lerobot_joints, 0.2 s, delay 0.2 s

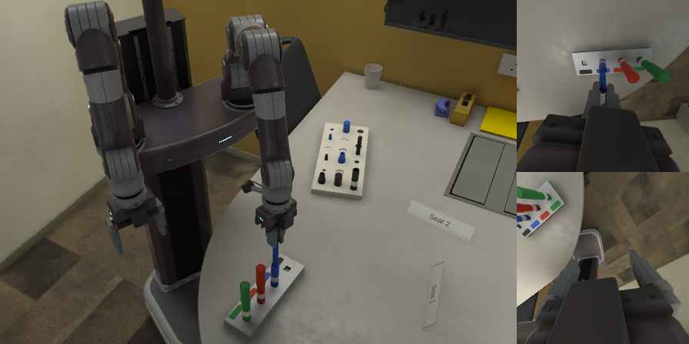R joints 15 4 27 118 0 30 -15, 342 -264 318, 0 0 -100, 0 -100 0, 94. L joints -21 32 32 85 2 30 27, 444 41 218, 0 -2 -100, 15 -99 2, 13. Torso joints 809. Base. Camera 1148 -443 1184, -64 40 -65, 54 84 -1
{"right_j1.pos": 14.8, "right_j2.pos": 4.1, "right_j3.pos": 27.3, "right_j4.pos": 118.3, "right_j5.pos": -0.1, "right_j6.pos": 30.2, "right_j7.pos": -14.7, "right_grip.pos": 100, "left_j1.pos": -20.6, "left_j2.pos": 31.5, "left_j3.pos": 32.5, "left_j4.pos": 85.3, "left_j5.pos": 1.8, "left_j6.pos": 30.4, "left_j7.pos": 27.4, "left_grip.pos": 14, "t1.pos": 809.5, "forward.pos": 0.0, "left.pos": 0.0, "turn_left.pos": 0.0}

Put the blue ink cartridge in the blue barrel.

{"right_j1.pos": 14.8, "right_j2.pos": 4.1, "right_j3.pos": 27.3, "right_j4.pos": 118.3, "right_j5.pos": -0.1, "right_j6.pos": 30.2, "right_j7.pos": -14.7, "right_grip.pos": 100, "left_j1.pos": -20.6, "left_j2.pos": 32.3, "left_j3.pos": 32.8, "left_j4.pos": 85.0, "left_j5.pos": 1.8, "left_j6.pos": 29.7, "left_j7.pos": 27.5, "left_grip.pos": 0, "t1.pos": 809.4, "forward.pos": 0.0, "left.pos": 0.1, "turn_left.pos": 0.0}
